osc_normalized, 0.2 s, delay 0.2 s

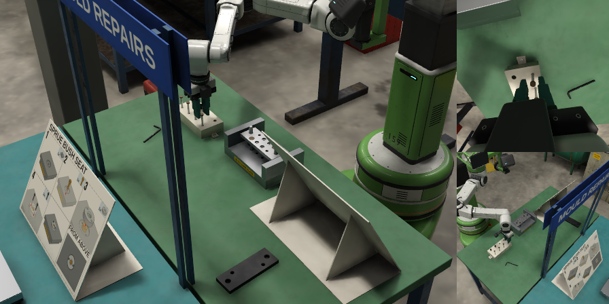R 812 -129 951, 0 0 -100, 100 5 0, 23. Base. Camera 1597 1391 2103, -40 -68 -61, -85 52 -3

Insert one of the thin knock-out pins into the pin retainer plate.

[0.000, 0.000, 0.000, 0.000, 0.000, 0.000, 0.95, 0.000, 0.000, 0.000]
